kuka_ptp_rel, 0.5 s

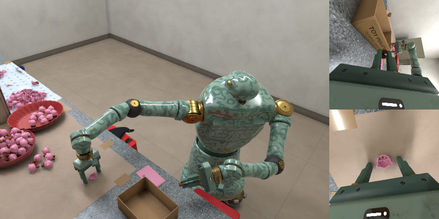R joints 6 105 -1 48 -89 102 -126, 456 -728 14, 8 11 -99, 79 -61 0, 70. L joints 88 -16 -59 73 78 -46 59, 574 -321 92, 11 -96 -24, -40 -26 88, 14. Torso joints 51. Camera 1239 -470 945, -81 7 -58, 6 100 3

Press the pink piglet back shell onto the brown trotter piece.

R: PTP_REL {A1 -0.86, A2 0.21, A3 0.43, A4 -0.45, A5 0.35, A6 0.15, A7 -0.32}
R: GRIP(32.9)
L: GRIP(0.0)
